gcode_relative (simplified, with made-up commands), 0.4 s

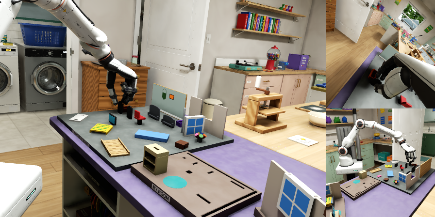R 303 704 75, 3 3 -100, 78 62 4, 23, tips 21 44 177, 34 88 178, 9 88 178, -14 57 94, -31 55 85. Base. Camera 473 -488 378, 2 97 -26, 100 1 10

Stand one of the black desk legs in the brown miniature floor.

G91 G1 X-0.4 Y-0.1 Z-9.6 A-0.1 B0.0 C-0.2 S22.4
